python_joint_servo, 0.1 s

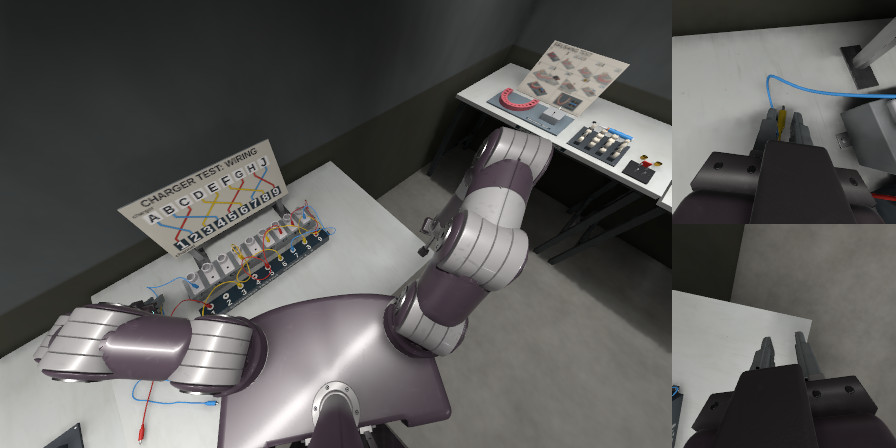R joints 37 27 37 112 0 -25 0, 366 -421 183, 37 -28 -89, -61 -80 0, 32. L joints 76 70 45 41 85 41 -144, 316 620 37, 70 9 -71, 13 -99 0, 23. Torso joints 849. Base. Camera 9 -9 910, 52 -8 -85, -15 -99 0
right.servo_j([0.651, 0.477, 0.652, 1.960, 0.000, -0.430, -0.001])
right.gripper.move(0.032)
left.servo_j([1.332, 1.219, 0.782, 0.714, 1.478, 0.721, -2.516])
left.gripper.move(0.023)
torso.move(0.849)
base.move(0.000, 0.000, 0.000)

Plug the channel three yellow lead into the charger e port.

left.servo_j([1.324, 1.270, 0.766, 0.678, 1.492, 0.714, -2.513])
